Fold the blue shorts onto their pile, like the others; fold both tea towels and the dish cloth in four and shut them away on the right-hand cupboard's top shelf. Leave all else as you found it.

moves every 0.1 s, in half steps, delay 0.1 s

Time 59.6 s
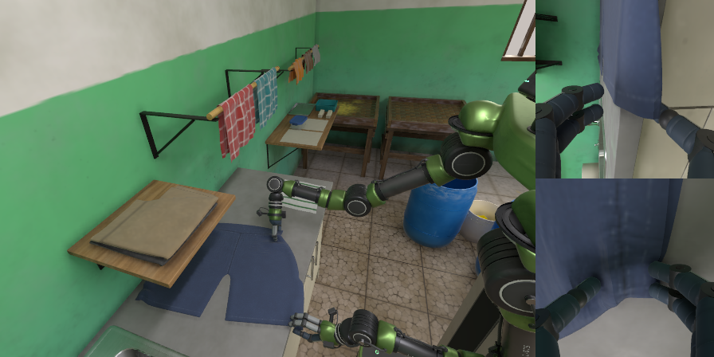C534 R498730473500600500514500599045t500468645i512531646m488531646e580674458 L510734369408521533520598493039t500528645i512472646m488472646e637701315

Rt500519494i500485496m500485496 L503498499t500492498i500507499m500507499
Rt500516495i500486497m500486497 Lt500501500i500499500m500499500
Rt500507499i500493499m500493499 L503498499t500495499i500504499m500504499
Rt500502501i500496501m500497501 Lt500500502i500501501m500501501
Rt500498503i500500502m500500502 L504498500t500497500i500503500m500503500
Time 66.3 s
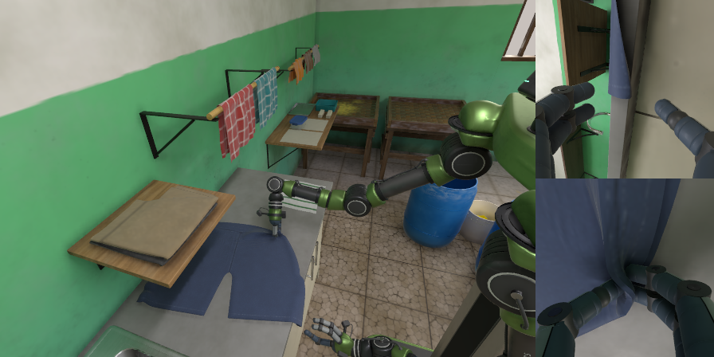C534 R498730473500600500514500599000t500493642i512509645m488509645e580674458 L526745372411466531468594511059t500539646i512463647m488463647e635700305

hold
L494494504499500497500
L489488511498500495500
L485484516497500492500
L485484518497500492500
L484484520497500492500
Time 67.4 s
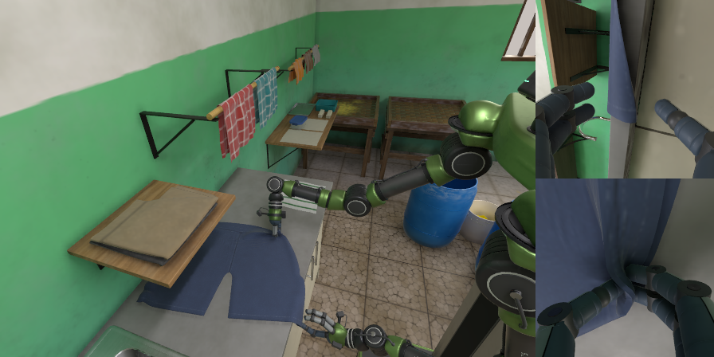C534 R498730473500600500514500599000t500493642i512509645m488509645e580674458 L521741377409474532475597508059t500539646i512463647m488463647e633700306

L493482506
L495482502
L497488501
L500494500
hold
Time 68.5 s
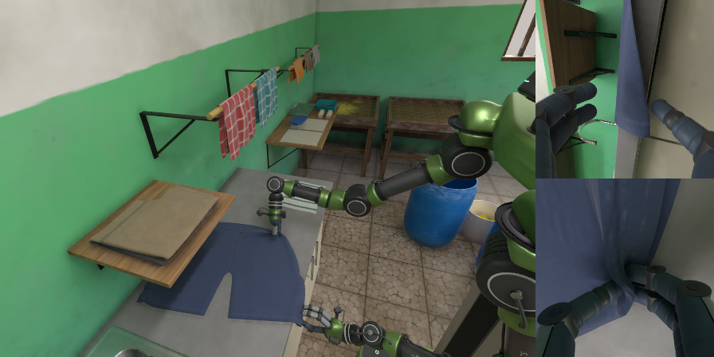C534 R498730473500600500514500599000t500493642i512509645m488509645e580674458 L518737379409476533477597508052t500535645i512465646m488466646e633701307

L502496501t500491499i500507499m500507499
Lt500498500i500502500m500502500
L500496500t500492498i500507499m500507499
Lt500500501i500500501m500500501
L500496500t500494500i500504500m500504500
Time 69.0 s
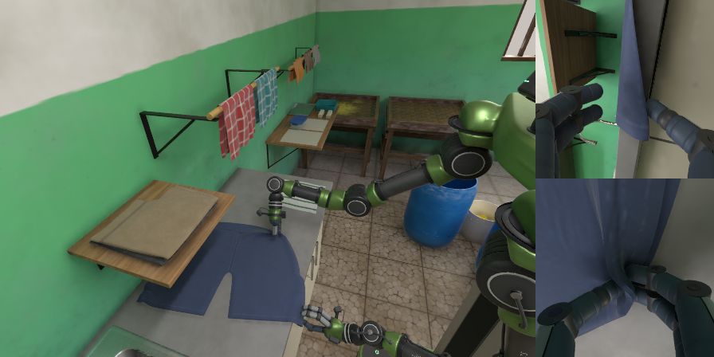C534 R498730473500600500514500599000t500493642i512509645m488509645e580674458 L518737379409476533477597508040t500528645i512471646m488471646e633701307

L500496500t500500502i500502501m500502501
L500496500t500498500i500503500m500503500
Lt500492498i500508499m500508499
L500498500t500495500i500505500m500505500
L500496500i500504500m500504500
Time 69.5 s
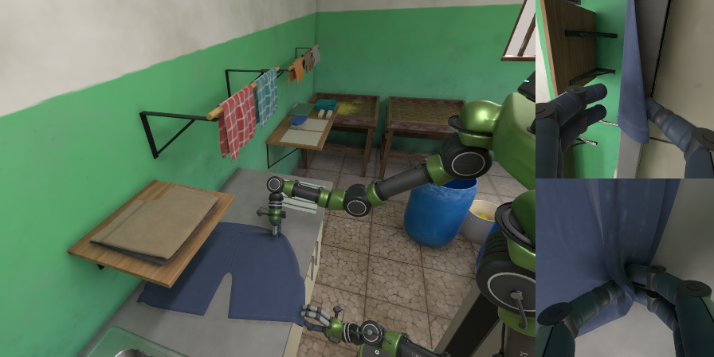C534 R498730473500600500514500599000t500493642i512509645m488509645e580674458 L518736379409476533477597508033t500524645i512475647m488475646e633701307

L499496502t500498501i500504500m500504500
L499496502i500504500m500504500
Lt500496500i500504500m500504500
L500500500t500496500i500504500m500504500
L500504500t500496500i500504500m500504500
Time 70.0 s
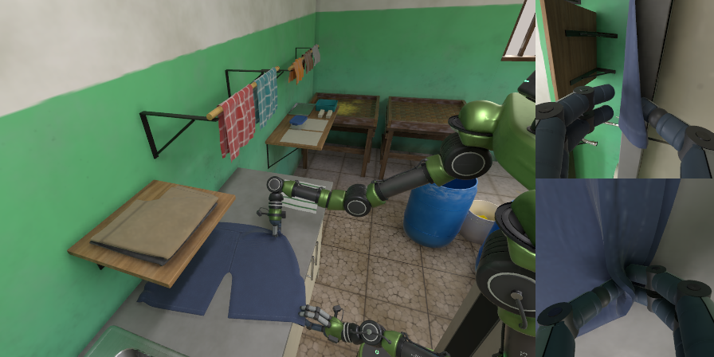C534 R498730473500600500514500599000t500493642i512509645m488509645e580674458 L517736380409476533477597508018t500518645i512482646m488483646e633701307

L500508500t500496500i500504500m500504500
L500508500t500496500i500504500m500504500
L500506500t500496500i500504500m500504500
Lt500496500i500504500m500504500
Lt500496500i500504500m500504500
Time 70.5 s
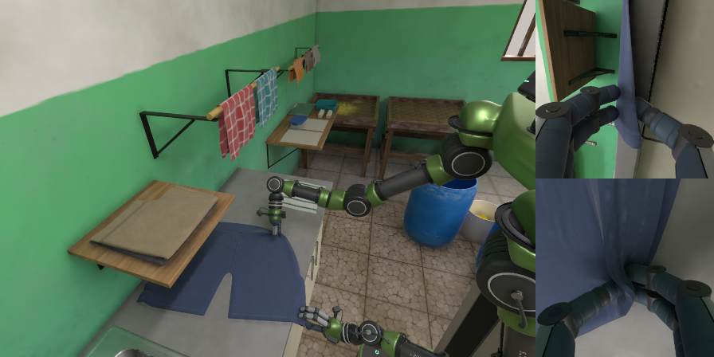C534 R498730473500600500514500599000t500493642i512509645m488509645e580674458 L517737380409476533477597508007t500512645i512488646m488488646e633701307

Lt500496500i500504500m500504500
Lt500495500i500504500m500504500
Lt500495500i500505500m500505500
Lt500494500i500506500m500506500
Lt500498499i500506499m500507499
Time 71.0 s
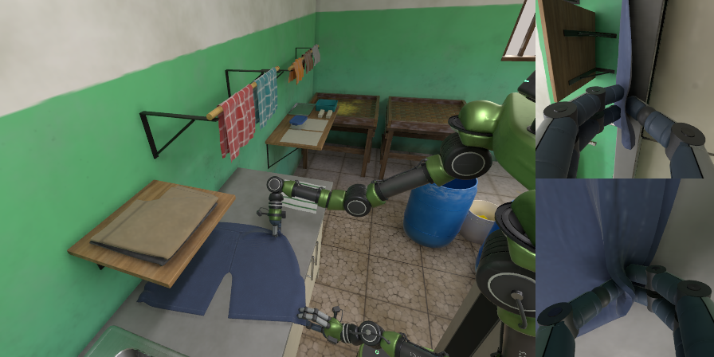C534 R498730473500600500514500599000t500493642i512509645m488509645e580674458 L517737380409476533477597508000t500508646i512491647m488490648e632701308

Li500508499m500509499
Lt500492497i500506498m500507497
Lt500484493i500511495m500512494
Lt500476488i500515492m500516491
Lt500476487i500517491m500519490
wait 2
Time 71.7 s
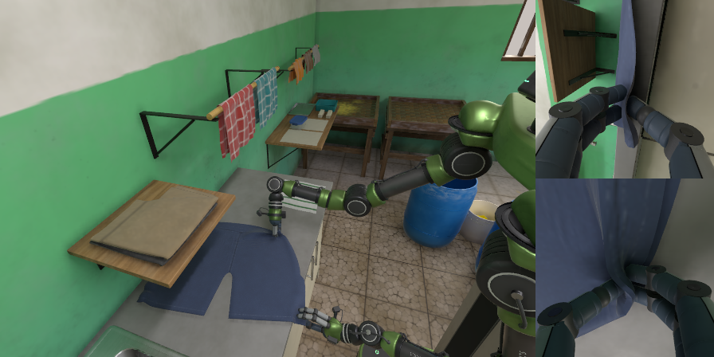C534 R498730473500600500514500599000t500493642i512509645m488509645e580674458 L517737380409476533477597508000t500508647i512494648m488492648e632701308

L503498499
R507496498 L504490500499500497500
R511490498 L507482498498500495500
R516484497 L510474497498500493500
R515480499t500512494 L510472495498500493500
R513478499i500489496 L510470495498500493500
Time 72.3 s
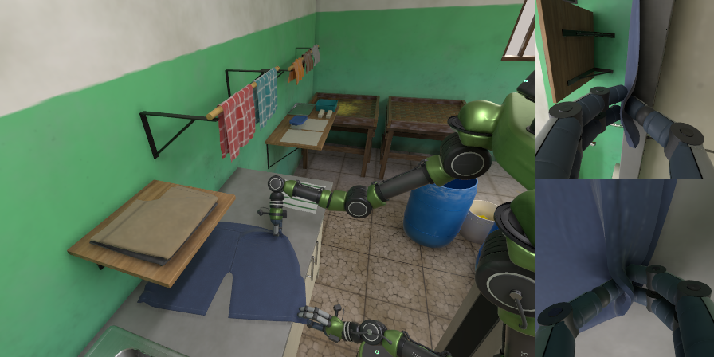C534 R499728473500600500514500599000t500493642i512509645m488509645e582675458 L518734379408479533480598507000t500507646i512494647m488492648e634700306

R514478497 L510470497497500492500
R514478497 L511472498497500492500
R516478497499502502500 L511472498497500492500
R520478497501502509500 L511466498499500491500
R529478496503504516500 L510460495499500491500
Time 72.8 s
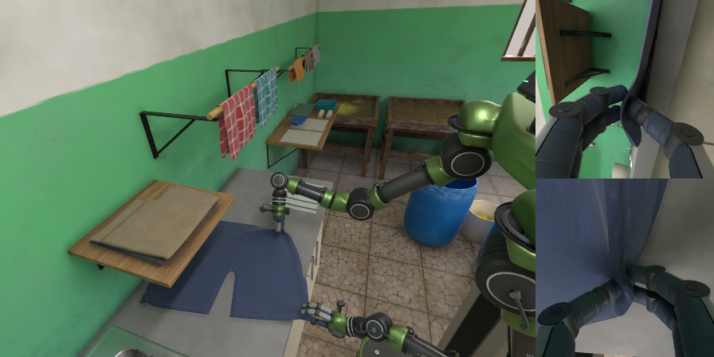C534 R502724473499600500515500599000t500493642i512509645m488509645e584678457 L520728379407486534486599505000t500507646i512494647m488492648e636699303

R534478494504506519500 L510456495497500492500
R537476493505506521500 L508456495497500492500
R537476493505506521500 L508454497497500492500
R536476495504506523500 L508456497498500493500
R534476494504506523500 L508456497497498492500
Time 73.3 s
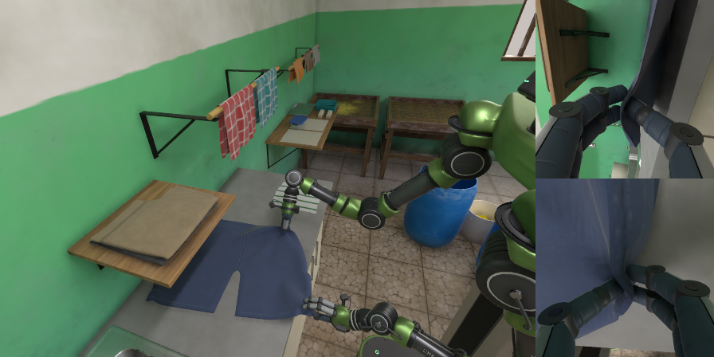C534 R508720472486599503519500598000t500493642i512509645m488509645e595688454 L521720378406492534492600503000t500506646i512494647m488493648e638698301

R534476494504506523500 L508456495497498492500
R536476495504506523500 L508454495497500492500
R534478494505506521500 L508456495498500493500
R526484495503504514500 L508470497
R512492496502502507500 L504484500499500497500
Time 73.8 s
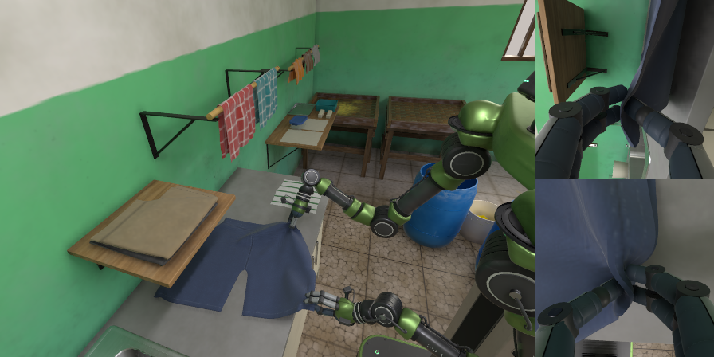C534 R515715471469595507523500597000t500493642i512509645m488509645e607696450 L522711377406498534498600500000t500506646i512494647m488493648e639697300

R504496500
L500498500
hold
hold
hold
hold
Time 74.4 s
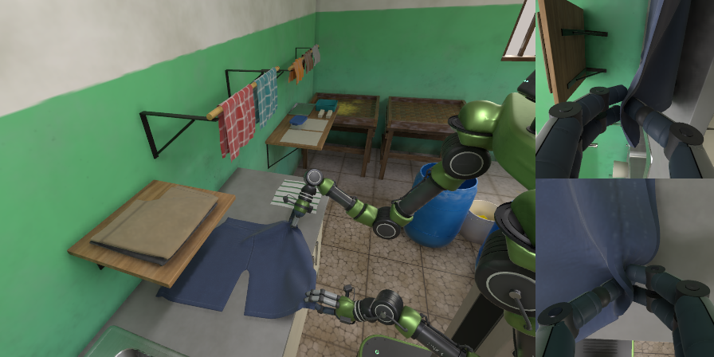C534 R516714470467594508524500597000t500493642i512509645m488509645e610697449 L523709377406500534500600500000t500506646i512494647m488493648e639697300

hold
R513492499502504507500 L499480502501500498500
R526484499504506512500 L495462507500500496500
R536480501505508515500 L495448509498500493500
R538478502504508517500 L496444509498500493500
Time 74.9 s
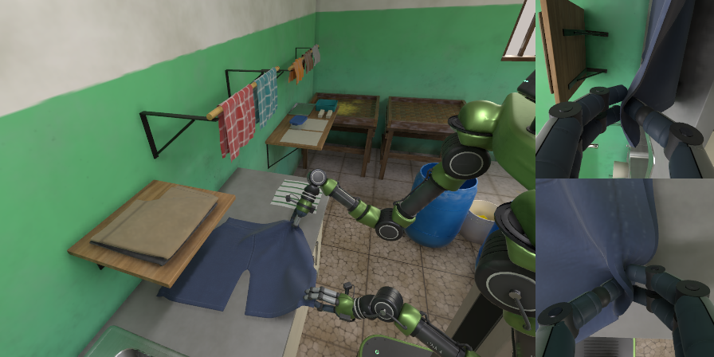C534 R518712470463592510526500596000t500493642i512509645m488509645e612698448 L522706378406501534501600500000t500506646i512494647m488493648e638698301

R538478502504508517500 L496444511498500493500
R537478499504508517500 L494444511498500493500
R537478499504508517500 L494444511498500493500
R537480499505508515500 L495448509498500493500
R526486499505506510500 L498464506
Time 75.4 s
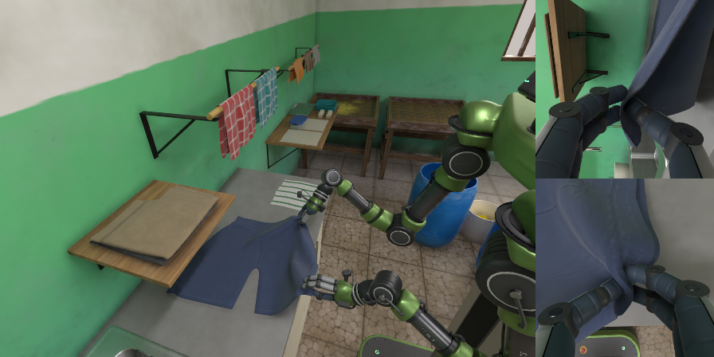C534 R526707471453587516532500595000t500493642i512509645m488508645e623702444 L521694380406507534507600498000t500506646i512494647m488493647e633701306

L499480502
R504496500
hold
hold
hold
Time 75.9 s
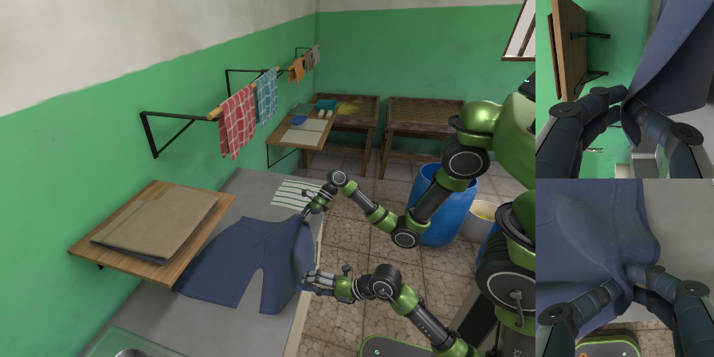C534 R528706471450585518534500594000t500493642i512509645m488508645e627703442 L520690381406509534509600498000t500506646i512494647m488493647e630702309

B498499500
B488497499
L504498500 B472495499
B458492498
L519492496499500502500 B449490498
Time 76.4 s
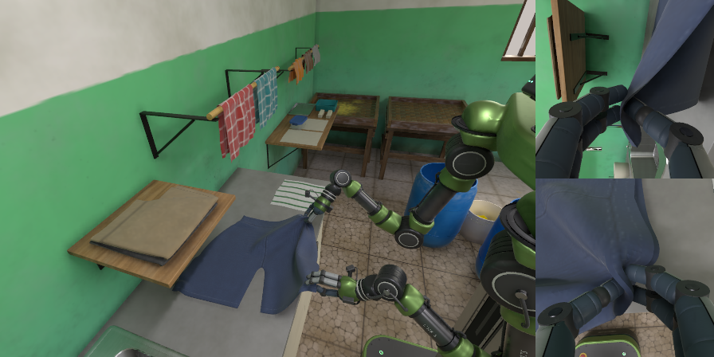C534 R534707470451585518534500594000t500493642i512509645m488508645e632703441 L526691381406509534509600498000t500506646i512494647m488493647e635702308

B447489498
B451490498
B462492498
B477495499
hold
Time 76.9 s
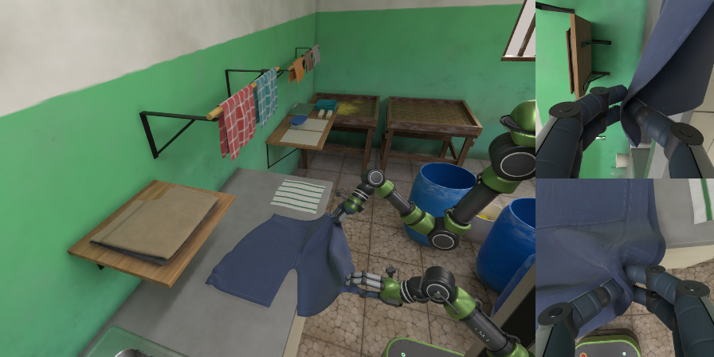C534 R564705467450585519535500594000t500493642i512509645m488508645e659703438 L555690377407508535508600497000t500506646i512494647m488493647e660702305

hold
hold
hold
hold
hold
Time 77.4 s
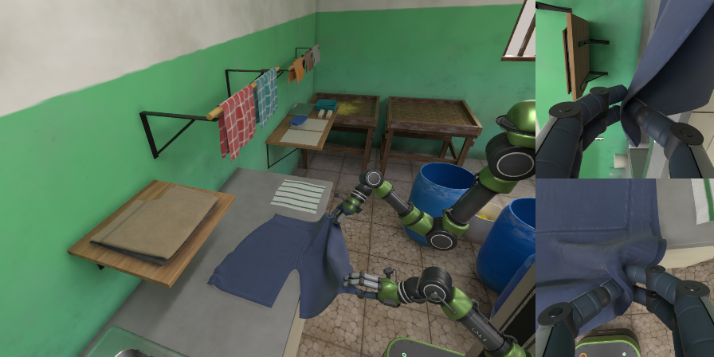C534 R561707468451585518535500594000t500493642i512509645m488508645e660703438 L553691378407509535509600497000t500506646i512494647m488493647e662702305

hold
hold
hold
hold
L503498499
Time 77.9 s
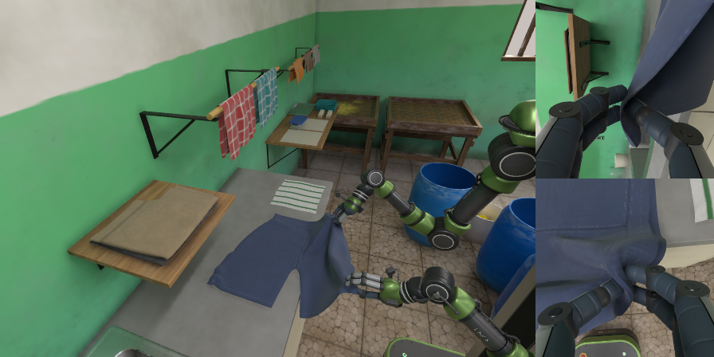C534 R562706467451585518535500594000t500493642i512509645m488508645e661703438 L553691378407509535509600497000t500506646i512494647m488493647e662702305

hold
hold
hold
hold
R493492502 L486488503
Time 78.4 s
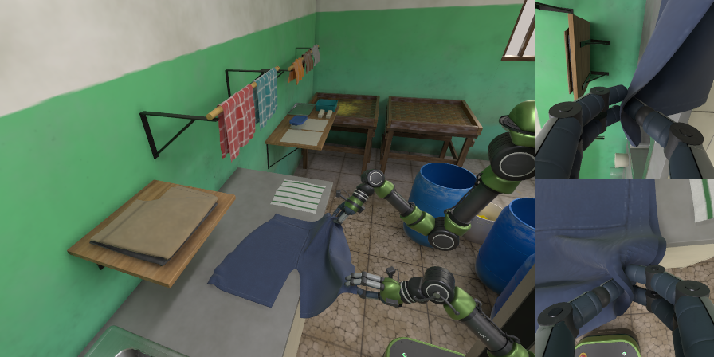C534 R563706467451585519535500594000t500493642i512509645m488508645e661703438 L554691378407509535508600497000t500506646i512494647m488493647e662702305

R488486504 L474476507499500497500
R483482506499500497500 L462468509
R483482506 L460468510499498497500
R481480506499498497500 L459468512499498497500
R483480506 L461466513499498497500
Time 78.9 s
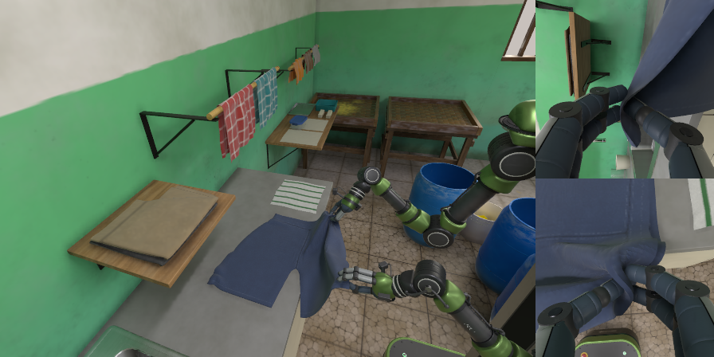C534 R559704469452586518535500594000t500493642i512509645m488508645e657702440 L547686380407510534510599497000t500506646i512494647m488493647e656704312

R483480506 L462464511499498497500
R483480506500500500500 L462464511499500497500
R483480506499500497500 L460466510499500497500
R481480506 L460466510499500497500
R481482506499500497500 L457470512499498497500
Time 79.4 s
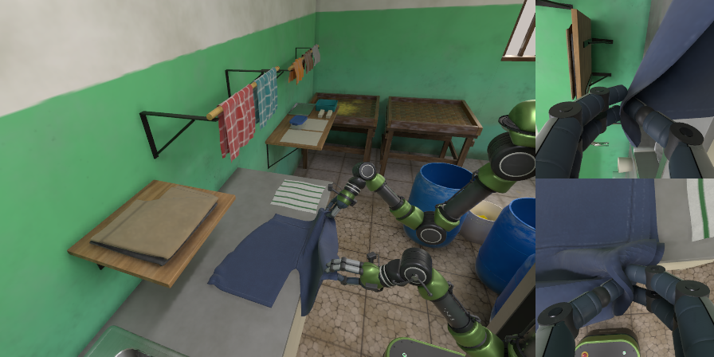C534 R555700470453586517534500594000t500493642i512509645m488508645e651700443 L538678382407513534512599496000t500506646i512494647m488493647e644706322

R478482507499500497500 L457472512500498496500
R477482509499500497500 L457474512500500496500
R477482509500500496500 L457474512498500495500
R478484507 L455474511
R478482507500500496500 L455476511498500495500
